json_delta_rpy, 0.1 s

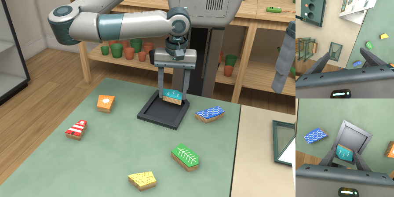R 434 -71 56, -1 0 -100, 6 -100 0, 69. L 669 228 285, 0 0 -100, 29 -96 0, 128. Camera 1161 -12 564, -79 -16 -59, -20 98 0

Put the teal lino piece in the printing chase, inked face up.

{"right": {"position": {"x": -0.6, "y": 0.3, "z": -0.3}, "rotation": {"roll": 0.1, "pitch": -0.1, "yaw": -1.0}, "grip": 0.52}}
